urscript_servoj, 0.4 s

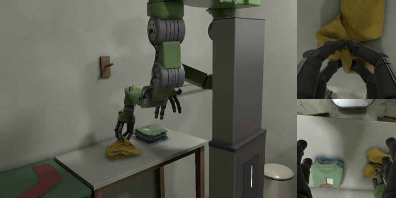R joints -29 -51 74 90 119 149 58, 311 -71 217, 0 0 -100, 0 100 0, 126, tips 18 -74 147, 18 74 147, -18 74 147, -18 -74 147. L joints -24 -2 44 49 20 -114 137, 502 93 83, 8 29 -96, -22 -93 -29, 0, tips 18 6 148, 18 -9 148, -18 -7 148, -18 8 148. Torso joints 841. Base. Camera -606 999 579, 69 -70 -20, -72 -70 -4
servoj([-0.5074, -0.8952, 1.2968, 1.5757, 2.0706, 2.6089, 1.0070]) # right
rq_move(0) # right
set_thumb([0.018, -0.074, 0.147]) # right
set_index([0.018, 0.074, 0.147]) # right
set_middle([-0.018, 0.074, 0.147]) # right
set_ring([-0.018, -0.074, 0.147]) # right
servoj([-0.4118, -0.0365, 0.7631, 0.8512, 0.3559, -1.9822, 2.3913]) # left
rq_move(255) # left
set_thumb([0.018, 0.006, 0.148]) # left
set_index([0.018, -0.009, 0.148]) # left
set_middle([-0.018, -0.007, 0.148]) # left
set_ring([-0.018, 0.008, 0.148]) # left
set_torso([0.841])
set_base([0.000, 0.000, 0.0000])

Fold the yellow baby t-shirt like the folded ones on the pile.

servoj([-0.2553, -0.1334, 0.8980, 0.9190, 0.5945, -2.0811, 2.3246]) # left
set_thumb([0.018, -0.028, 0.124]) # left
set_index([0.018, 0.038, 0.111]) # left
set_middle([-0.018, 0.039, 0.111]) # left
set_ring([-0.018, -0.039, 0.111]) # left
